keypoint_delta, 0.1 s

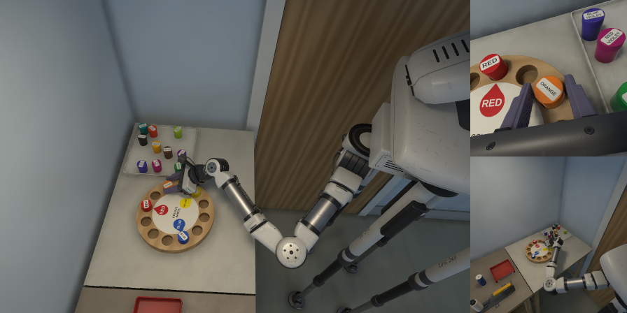R -173 970 585, -80 60 2, 4 2 100, 42. Base. Camera 1029, 6 80 60, 100 -8 0

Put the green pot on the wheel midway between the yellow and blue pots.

R502471506499501501500501501
